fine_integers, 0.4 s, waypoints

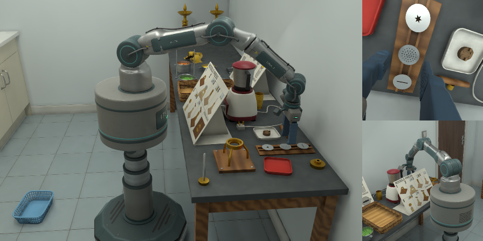R 737 31 64, -4 8 -100, -37 93 9, 62. Base. Camera 699 -1405 825, -27 85 -45, 95 30 -1
73688,3115,6443,5864,-30555,-1368,6200,0,0,0

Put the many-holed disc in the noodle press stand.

73315,2242,2438,5882,-30625,-1392,6200,1,4,0
